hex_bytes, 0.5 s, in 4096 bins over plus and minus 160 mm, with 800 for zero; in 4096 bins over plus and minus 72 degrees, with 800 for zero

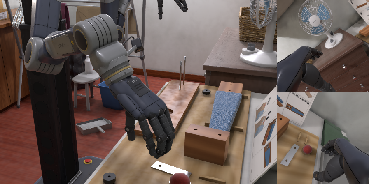R 16 344 559, -1 100 0, 81 1 -58, 64, tips 15 8 125, 21 87 125, 4 87 125, -12 87 122, -27 89 109. L 152 234 1475, 32 94 -12, -88 34 34, 96, tips 15 12 123, 21 -106 124, 4 -106 125, -13 -107 122, -28 -104 102. Base. Camera 477, 0 39 92, 100 1 0

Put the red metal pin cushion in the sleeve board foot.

9DFA98A347FF800874544800800800800800800800800800800800800800800800800800800800800800000800800800800800800800800800800800800800800800800800800
